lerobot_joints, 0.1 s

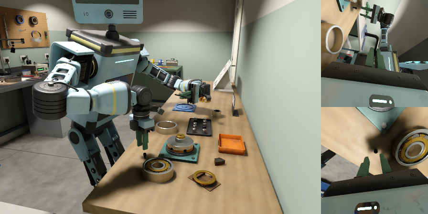R joints 89 62 -84 125 -104 86 2, 379 -268 65, 1 0 -100, 88 -47 1, 31. L joints 60 43 -49 92 -34 77 5, 418 118 183, -36 -93 0, 1 0 100, 6. Torso joints 469. Base. Camera 773 -982 478, -38 87 -30, 92 40 0
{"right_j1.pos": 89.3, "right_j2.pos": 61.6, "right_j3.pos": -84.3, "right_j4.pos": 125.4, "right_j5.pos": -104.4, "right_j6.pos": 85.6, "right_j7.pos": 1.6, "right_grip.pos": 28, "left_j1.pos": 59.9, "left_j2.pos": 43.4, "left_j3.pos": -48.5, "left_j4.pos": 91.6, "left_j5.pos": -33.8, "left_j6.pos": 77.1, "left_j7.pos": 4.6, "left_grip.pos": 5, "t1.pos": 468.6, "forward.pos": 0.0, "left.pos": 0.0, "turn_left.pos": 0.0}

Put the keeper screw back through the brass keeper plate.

{"right_j1.pos": 88.0, "right_j2.pos": 60.4, "right_j3.pos": -84.9, "right_j4.pos": 123.6, "right_j5.pos": -105.8, "right_j6.pos": 84.5, "right_j7.pos": 1.3, "right_grip.pos": 28, "left_j1.pos": 59.9, "left_j2.pos": 43.4, "left_j3.pos": -48.5, "left_j4.pos": 91.6, "left_j5.pos": -33.8, "left_j6.pos": 77.0, "left_j7.pos": 4.6, "left_grip.pos": 0, "t1.pos": 468.5, "forward.pos": 0.0, "left.pos": 0.1, "turn_left.pos": 0.0}
